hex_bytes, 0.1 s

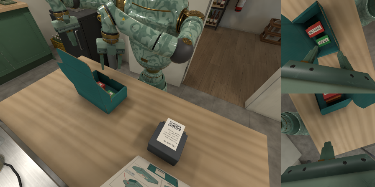R -359 347 679, 10 99 -8, -65 0 -76, 0. L -131 363 496, -11 99 -12, 96 14 24, 64. Base. Camera 550, 2 74 67, 100 -2 0

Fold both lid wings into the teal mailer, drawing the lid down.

8AE8B17C47F67F97E7BF07447D57B97F783273EA1C800800800
